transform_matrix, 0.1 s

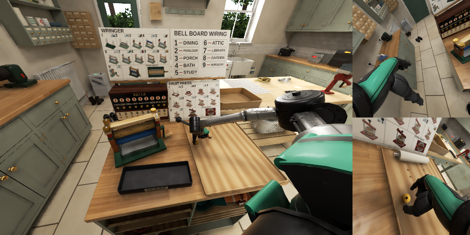R 459 -405 41, 1 0 -100, 43 -90 0, 32, tips 15 14 124, 15 80 126, 6 43 74, -10 40 66, -21 39 59. L 420 338 505, 0 0 -100, -100 0 0, 96, tips 15 12 123, 21 -106 124, 4 -106 125, -13 -107 122, -28 -104 102. Base. Head -29 35. Camera 90 -43 573, 70 -40 -59, -49 -87 1
right matrix: 0.901 0.434 0.010 0.459 0.434 -0.901 0.003 -0.405 0.010 0.002 -1.000 0.041; gripper: 0.032; thumb: 0.015 0.014 0.124; index: 0.015 0.080 0.126; middle: 0.006 0.043 0.074; ring: -0.010 0.040 0.066; little: -0.021 0.039 0.059
left matrix: -0.001 -1.000 -0.003 0.420 -1.000 0.001 -0.001 0.338 0.001 0.003 -1.000 0.505; gripper: 0.096; thumb: 0.015 0.012 0.123; index: 0.021 -0.106 0.124; middle: 0.004 -0.106 0.125; ring: -0.013 -0.107 0.122; little: -0.028 -0.104 0.102
base: 0.000 0.000 0.000
head: -0.512 0.609

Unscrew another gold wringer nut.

right matrix: 0.889 0.457 0.010 0.472 0.457 -0.889 0.003 -0.395 0.010 0.002 -1.000 0.079; middle: 0.006 0.044 0.073
left matrix: -0.001 -1.000 -0.002 0.419 -1.000 0.001 -0.001 0.338 0.001 0.002 -1.000 0.505
base: 0.000 0.000 -0.001
